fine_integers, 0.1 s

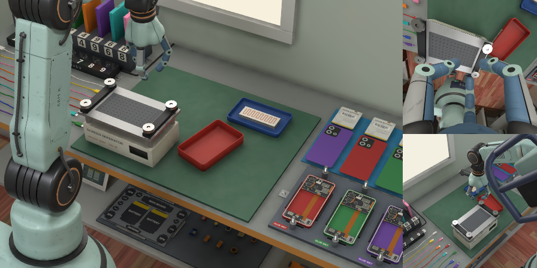R 395 43 246, 1 0 -100, -19 -98 0, 38, tips 0 -28 147, 23 13 146, -23 13 146. Base. Camera -679 -787 1222, 63 40 -66, 52 -85 -2
39514,4273,24642,-31245,3054,-88,3795,0,-2799,14657,2295,1319,14622,-2302,1307,14620,0,0,0

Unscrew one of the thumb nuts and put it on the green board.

39704,2276,24443,-30250,8436,-93,3970,0,-2836,14604,2397,1372,14647,-2403,1364,14645,-5,-3,0
